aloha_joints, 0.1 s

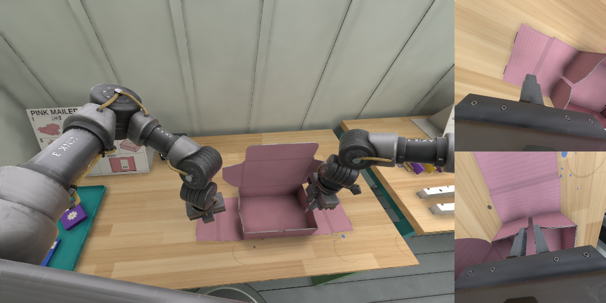R joints 86 35 -115 106 -61 -9 57, 462 -243 80, -1 5 -100, -98 -21 0, 17. L joints 82 12 -116 122 -69 -27 40, 371 105 79, 11 -5 -99, 38 -92 8, 0. Torso joints 822. Base. Head 8 49. Camera 125 12 714, 65 9 -76, 14 -99 0
[1.435, 0.218, -2.021, 2.126, -1.212, -0.478, 0.692, 0.00, 1.495, 0.611, -2.014, 1.853, -1.069, -0.162, 0.997, 0.15, 0.822, 0.000, 0.000, 0.000, 0.138, 0.862]

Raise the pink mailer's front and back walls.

[1.382, 0.333, -2.055, 2.087, -1.153, -0.459, 0.409, 0.00, 1.481, 0.608, -2.019, 1.833, -1.057, -0.163, 0.982, 0.17, 0.821, 0.000, 0.000, -0.001, 0.138, 0.862]
